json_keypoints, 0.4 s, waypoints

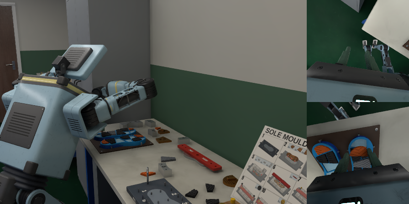R 322 -89 72, -1 0 -100, 48 88 0, 54. L 362 251 124, 0 0 -100, -28 -96 0, 44. Base. Camera -918 -1251 584, 82 53 -21, 54 -84 -1
{"right": {"points": [322.7, -89.5, 192.5, 304.5, -121.4, 72.4, 339.6, -56.6, 72.5]}, "left": {"points": [361.7, 251.0, 244.2, 353.1, 220.0, 124.3, 371.0, 281.1, 124.1]}, "base": [0.0, 0.0, 0.000]}

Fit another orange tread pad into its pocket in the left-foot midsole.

{"right": {"points": [313.4, -77.3, 174.3, 294.3, -105.3, 54.3, 331.0, -47.9, 54.4]}, "left": {"points": [361.6, 250.7, 244.2, 353.0, 219.6, 124.3, 370.9, 280.7, 124.1]}}
